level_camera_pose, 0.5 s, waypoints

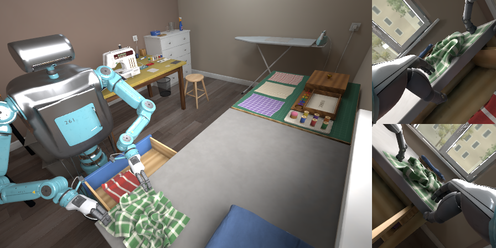R -373 680 344, 38 91 -17, 82 -42 -39, 41, tips 16 21 125, 20 77 125, 4 78 124. L -245 686 500, 24 92 -32, -56 40 73, 72, tips 15 -7 125, 21 -94 126, 4 -94 125. Base. Camera 1461, -4 58 81, 100 7 0
R407670336538591483582458461041t500500500i500500500m500500500 L439671375524592468444540573072t500500500i500500500m500500500 B500500500

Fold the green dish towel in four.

R405671338545587479579451463060t499489500i501507500m500505501 L437673376529588462447548570071t500498500i500507500m500505500
